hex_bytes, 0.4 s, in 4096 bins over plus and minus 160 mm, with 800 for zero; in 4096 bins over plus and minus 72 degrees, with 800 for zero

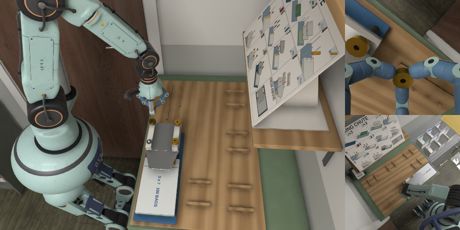R -124 819 740, -1 100 1, -2 -1 100, 20, tips 0 -18 132, 16 8 132, -16 8 132. Base. Camera 932, -5 76 65, 100 6 0

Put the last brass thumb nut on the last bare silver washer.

8A53F67317F98013CDF75800800800800800800800800800800800800
